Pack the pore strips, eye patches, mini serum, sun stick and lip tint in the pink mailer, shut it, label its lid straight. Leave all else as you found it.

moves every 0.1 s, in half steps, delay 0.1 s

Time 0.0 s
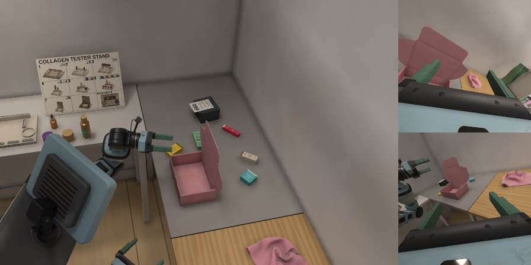C544 R475817430555512582582512443110e427875347 L488791536600507501504461408110e415858561

hold
R500496500 L500496500e492492506
R500484500e500486500 L498486500e478474516
R498470500e498472500 L498472500e470458519
R498460500e498460500 L498460500e472446517
R500452500500500498500e502452500 L498450500500500498500e476436518
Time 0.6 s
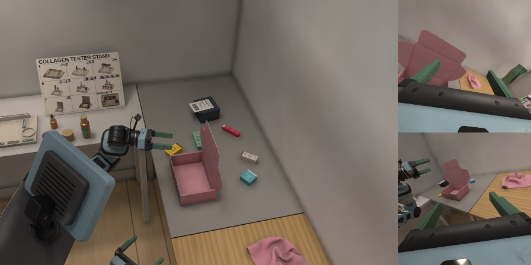C544 R474811430555512582582511443110e427872348 L487787536600506501504461408110e411853563

R500450500e504450500 L500448500e480436518
R500454500e502454500 L500454502e486444512
R500458500e498456500 L498458500e488450508
R500460500e496456498 L498460500e490454506
R500458500e496456498 L500458500e490452506
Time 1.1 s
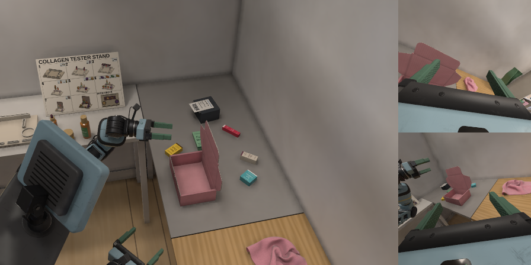C544 R474798430555512582582511443110e427859347 L487773536600506501503461408110e405836567

R500460500e494456498 L500460500e490452504
R498460500e492456498 L500462500e488456504
R498460500e492456496 L498460500e488454504
R500460500e490456496 L498460500e488452504
R500462500e488456496 L500460500e486452504
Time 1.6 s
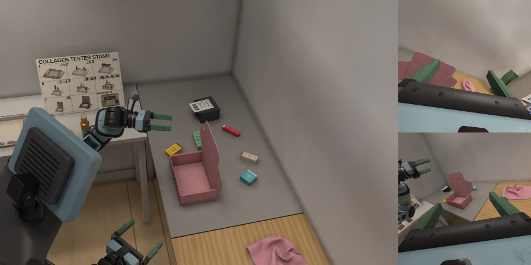C544 R474787430556512582582511443110e426846347 L487762536600506501503461408110e403823569

R500464500e484456496 L502464500e484452504
R502472500e478460496 L502474500e482458502
R502486500500500502500e476472494 L504486500500500502500e482470500
R504502498e484490496 L504500498e488484502
L504504498
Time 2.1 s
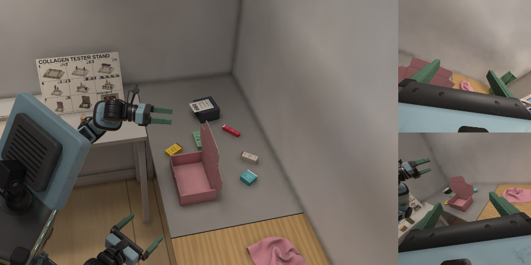C544 R474780430555512582582511444110e421835345 L487754536600506501504461408110e398811569

hold
L498496502500500500500
hold
R498500498498500502500
R492512484492500506500 L500498500
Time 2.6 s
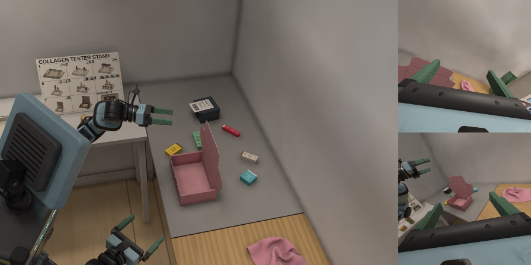C544 R475780430555513582582512443110e420836345 L488755536600507501504461408110e397811570

R487524466486500510500
R479538448478500514500
R473548435472500517500
R471552431470500519500
R471552429468498519500
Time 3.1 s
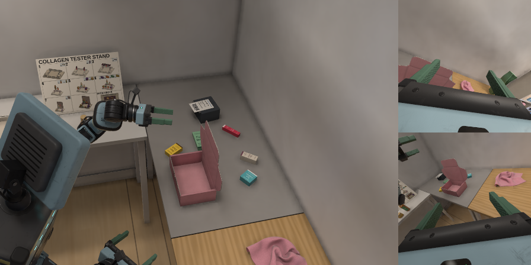C544 R470790417553535578580510441110e418832334 L488755536600507501504461408110e397811570

R471552429468498521500
R471552429468500521500
R471552427468500519500
R471550427468500519500
R471550427468500519500
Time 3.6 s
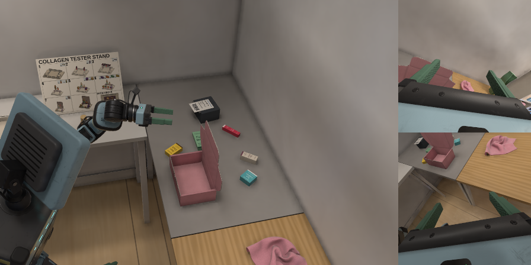C544 R462805397543565562579507439110e411825318 L488755536600507501504461408110e397811570

R469550427468500519500
R470550425468500521500
R470550425470500519500e467468457
R471546429472500517500e465460455
R473540437474500517500e471456461
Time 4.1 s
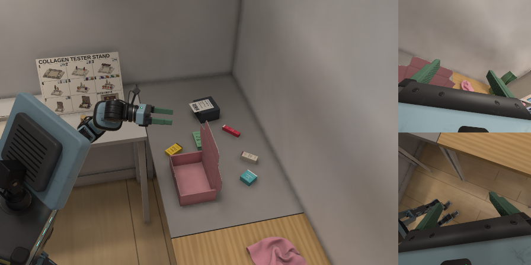C544 R453819377529587539578502437110e402818306 L488755536600507501504461408110e397811570

R481530454480500514500e479460472
R489518470486500508500e486476484
R494508486
hold
hold
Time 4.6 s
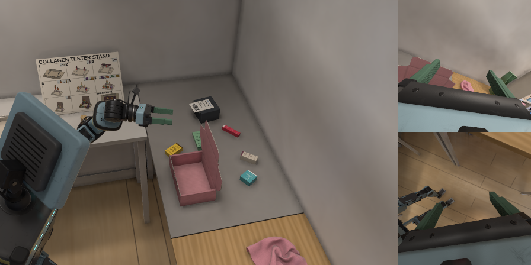C544 R450825368522594527578500437110e397810299 L488755536600507501504461408110e397810570

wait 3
B501502500
B502505501
B503508502
B504511502
B505513502
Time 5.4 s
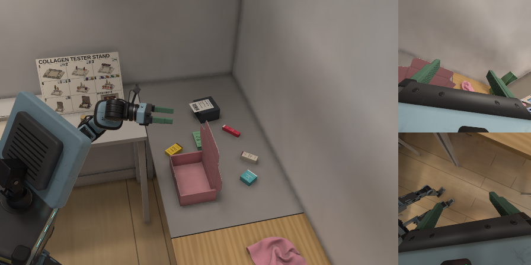C544 R451825370522594527578500437110e398810301 L488755538600507502504461408110e398810571

B506516503
B507519504
B508522504
B509525504
B510527504
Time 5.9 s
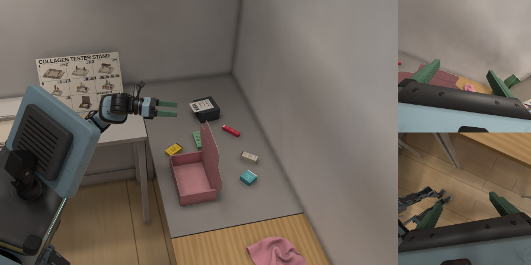C544 R457825380521594527579500438110e405810310 L492755548600507503505461408110e401810581

B510528505
B511530506
B512533506
B513534506
B513535506
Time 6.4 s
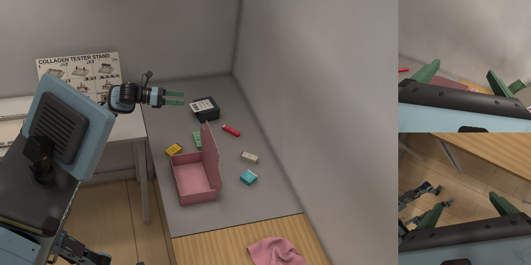C544 R466825397521594528580500440110e416810326 L498755566600507505507461408110e407810597

B513536507
B513538507
B514538507
B514539507
B514539507
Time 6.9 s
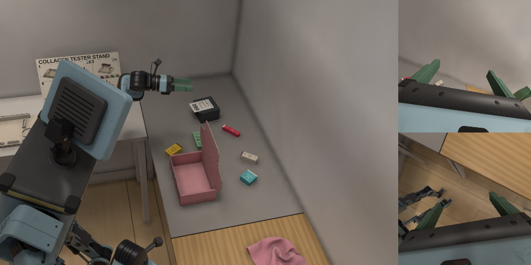C544 R477825419520594528581500442110e429810347 L505755589599507507509461409110e413810617

B514538507
B514538507
B514538506
B514537506
B513536507
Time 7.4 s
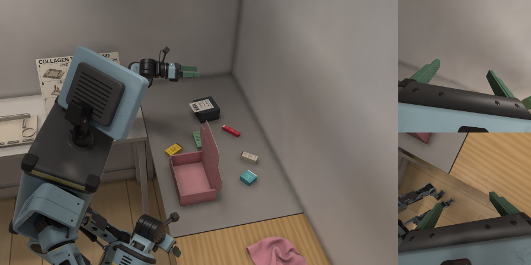C544 R489825442519594529583500444110e442810369 L512755613599507510512461409110e419810639

B512535507
B512533506
B512531505
B511530505
B510528505
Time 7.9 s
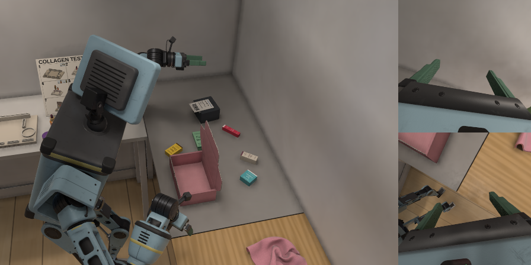C544 R498825463519594529584500446110e453810389 L517755634599507512514461409110e424810658

B509526505
B509523504
B508520504
B507518503
B505515503
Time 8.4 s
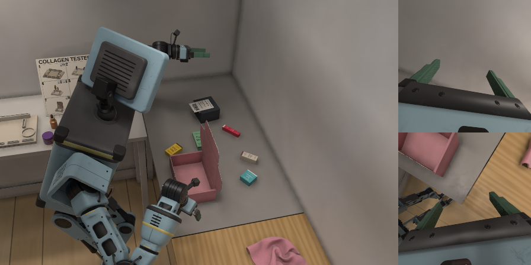C544 R505825479518594529585500447110e461810403 L521755650599507514516461409110e427810672

B504512502
B503509502
B503506501
B502503500
hold
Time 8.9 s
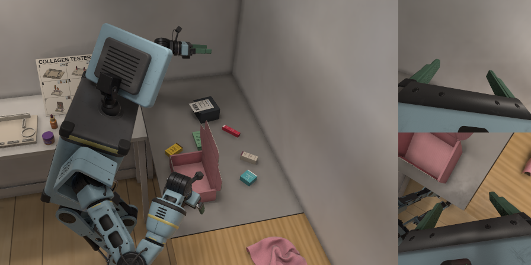C544 R508825485518594529585500448110e465810410 L522755657599507515516461410110e428810678

hold
hold
hold
hold
L508518492500506504500
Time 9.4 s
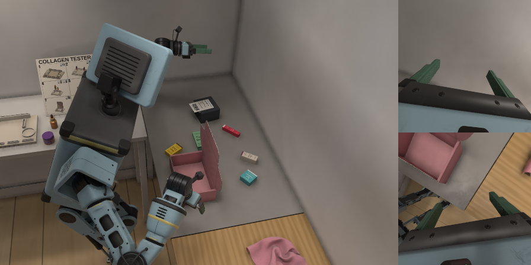C544 R508825485518594529585500448110e465810410 L523755657599507515516461410110e429810678

L518538480502514506500
L529560473506520502500
L539576467508522496500
L545584463510522488500
L547584463512522480500
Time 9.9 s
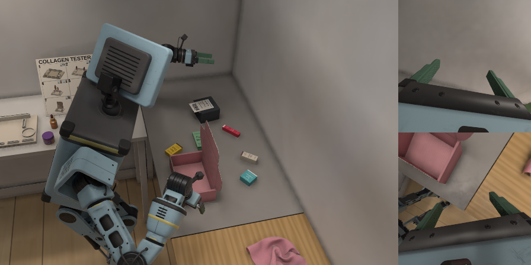C544 R508825485518594529585500448110e465810410 L529767651600508502504465407110e426818675

L547582465512522476500e477562462
L547580471511522474500e481540472
L547578475509524474500e482500500
L546576479506526478470e493454532
L542568487504524484500
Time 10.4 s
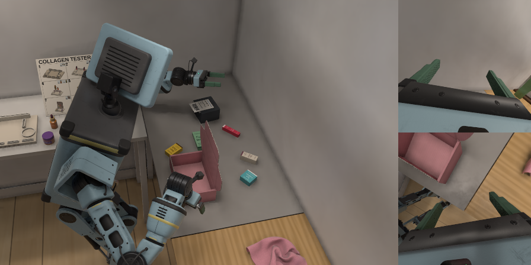C544 R508825485518594529585500448110e465810410 L543790642597488480477477405110e421830668

L536560493504524492500e529392555
L532556495506524498500e543400543
L526552495508524504500e548424525
L520550496510524508500e544444513
L514546496512526510500e538458507
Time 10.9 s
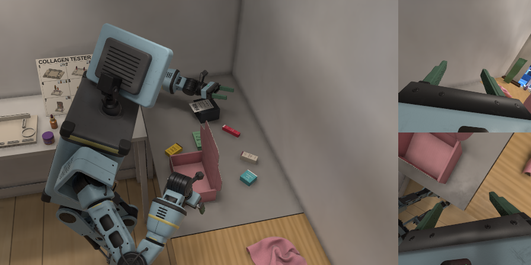C544 R508825485518594529585500448110e465810410 L553808639589484457455485412080e429807680

L508552494514526516500e534472503
L502552492518526520500
L496548490520524520500
L488546488522524522500
L480542488524522522500
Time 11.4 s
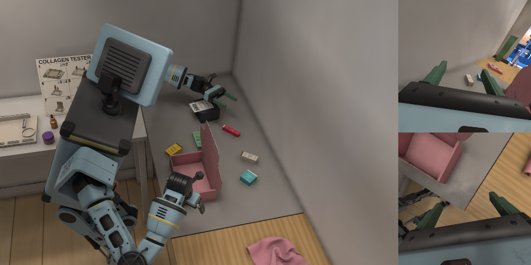C544 R508825485518594529585500448110e465810410 L555821638577504436437489424080e438799680

L476536488524520520500
L470534485524520520500
L466534485526518523500
L462532483528518521500
L460530483528518521500
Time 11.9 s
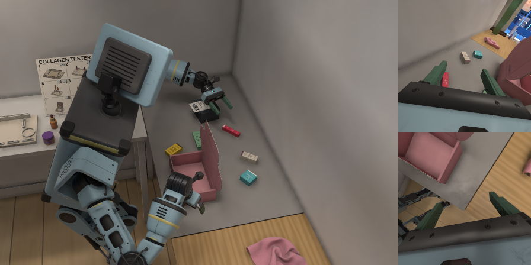C544 R508825485518594529585500448110e465810410 L548831634560533427425490434080e440794681

L458528483528516519500
L456526483530516519500
L454526483530516519500
L456526485530516517500
L454526485530518515500
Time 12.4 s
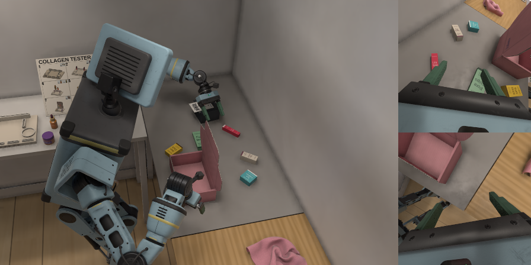C544 R508825485518594529585500448110e465810410 L536839629540562432417492444080e440791681

L454524483530518515500
L456524483530516515500
L456526483532518513500
L458526485532520511500
L464526485530520507500
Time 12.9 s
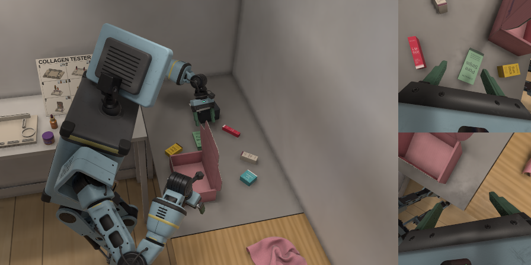C544 R508825485518594529585500448110e465810410 L524846624520584449410495457080e442790681

L472524487526518505500
L480522492520516502500
L490516494512512502500
L496510496506508500500
L498504498504504500500
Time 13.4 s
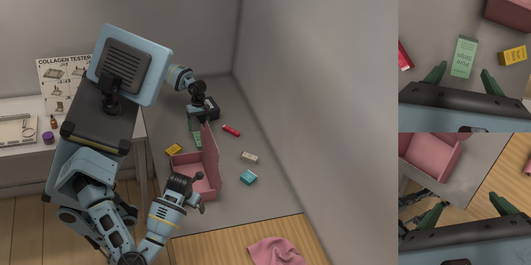C544 R508825485518594529585500448110e465810410 L517852621510594466404499470080e446793680

L498502500502502500500
L500500500
hold
L502506496
L508522488
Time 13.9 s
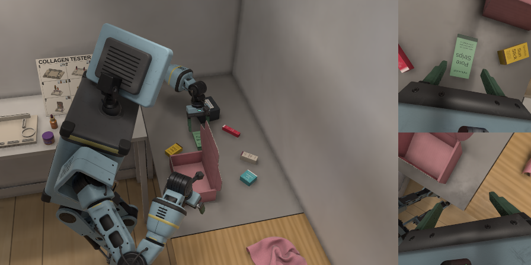C544 R508825485518594529585500448110e465810410 L517853621510594467404500473080e446793679

L512538482
L512550478498500500500e522520488
L510550480
L506534486500500500500
L502520492
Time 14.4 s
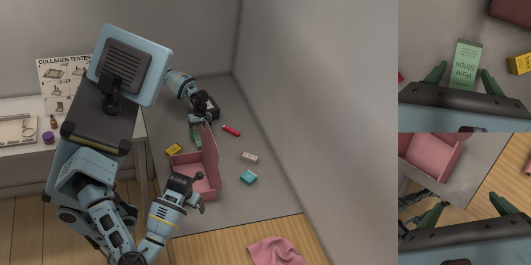C544 R508825485518594529585500448110e465810410 L520864616509594467404500473080e451798677

L500510496
hold
hold
L500500500500500500467
hold
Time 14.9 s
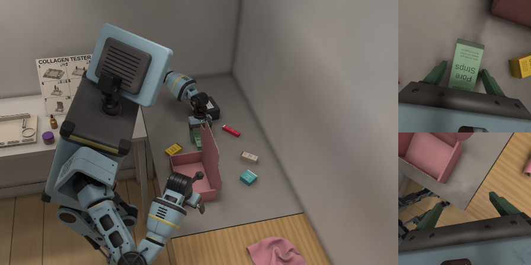C544 R508825485518594529585500448110e465810410 L520866616509594467404500473080e452800676

hold
hold
hold
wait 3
L498474502502496500500
L494446504504490500500
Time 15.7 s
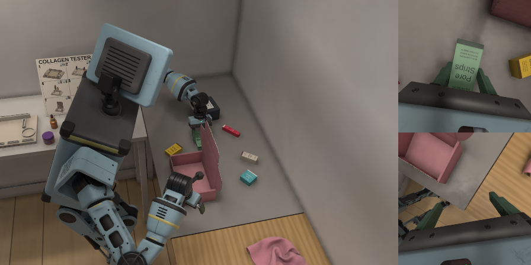C544 R508825485518594529585500448110e465810410 L520866615509594467404500473056e452800676

L478432506510482504500
L460428507516476508500
L448434503522474510500
L442444493522474510500
L441456475520472512500
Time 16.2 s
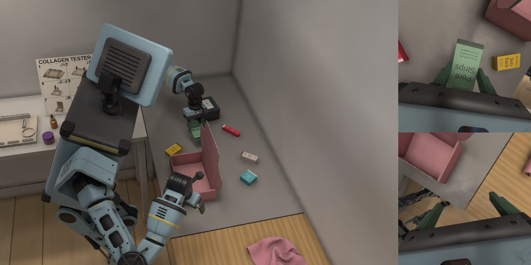C544 R508825485518594529585500448110e465810410 L512848617510597480410499455056e449793679

L441464459518470512500
L445472437514468510500
L452478421510466508500e575518462
L460486409506466506500e587522450
L470492403502466502500e591526438
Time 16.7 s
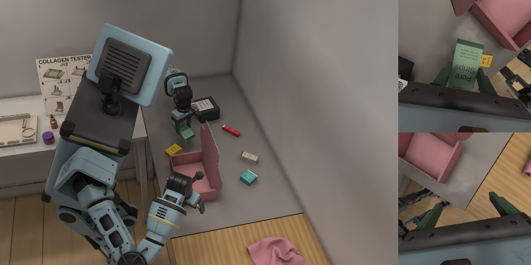C544 R508825485518594529585500448110e465810410 L496839603504600495428500431056e460795674

L480496408500464498500
L490498412498464496500
L502500420496464492500e563514433
L511500430494466490500e553494443
L521502442494466488500e541492451
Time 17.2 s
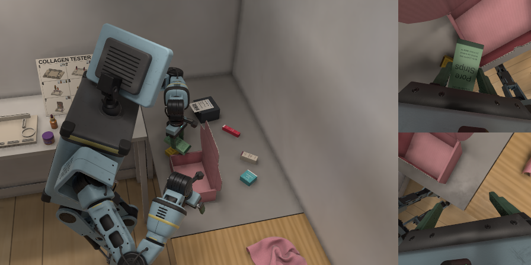C544 R508825485518594529585500448110e465810410 L492838578507600496455500411056e482801655

L527504453494466486500e533500455
L533502463496468484500e529486463
L535504471496468484500e525480468
L534504477498468484500
L534508483498468484500e519494470
